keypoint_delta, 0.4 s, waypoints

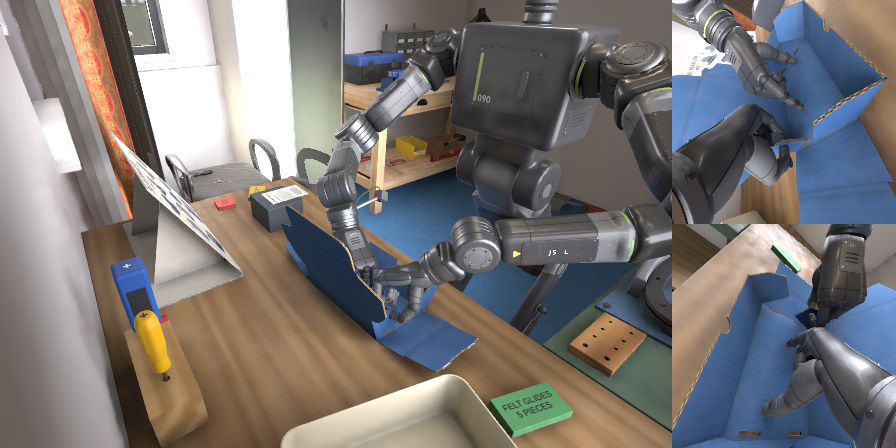R 55 540 637, -1 100 0, 40 1 -92, 70, tips 14 -11 123, 15 105 124, 6 44 74, -10 40 66, -21 39 60. L 94 512 514, -29 91 -30, 74 1 -67, 0, tips 17 -38 106, 19 -52 108, 7 -45 63, -10 -43 56, -22 -42 51. Base. Camera 553, 0 51 86, 100 0 0

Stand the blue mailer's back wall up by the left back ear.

R499518501505496498490502524t509502500i497486503m500500499r500500500l500500500 L519523512491492486491492486t504480487i505521482m500500500r500500500l500500500 B500500500
